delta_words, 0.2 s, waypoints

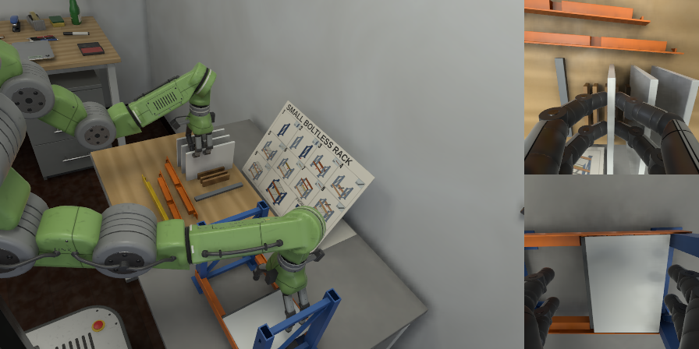R 140 760 446, -1 100 2, 52 3 -85, 123, tips 19 -70 147, 18 69 147, -18 69 147, -18 -70 146. L -108 743 937, 0 100 0, -52 0 86, 1, tips 18 8 146, 18 -9 146, -18 -9 146, -18 8 146. Base. Camera 872, 9 65 75, 99 -13 0

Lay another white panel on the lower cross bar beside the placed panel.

R right 0 open 3t500496499i500505499m500505499r500496500 L up 16 tipaway 0 close 1t500477487i500533479m500532479r500468479 B500500500
